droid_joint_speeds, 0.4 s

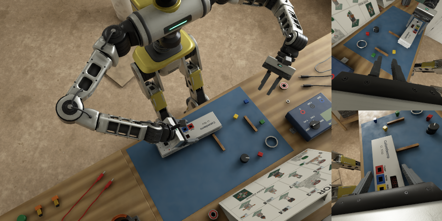R joints 86 62 -114 113 -61 33 -61, 383 -129 898, 5 70 -71, 100 -7 0, 82. L joints 22 62 -22 114 -81 63 -42, 425 198 982, 26 -72 -64, -94 -34 0, 27. Torso joints 435. Base. Camera 767 -363 1958, -43 17 -89, 51 86 -9

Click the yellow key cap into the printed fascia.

[0.05, 0.00, 0.01, 0.02, 0.00, 0.05, 0.03, 0.21, 0.00, 0.00, 0.00, 0.00, 0.00, 0.00, 0.00, 0.75, 0.000, 0.000, 0.000, 0.000]
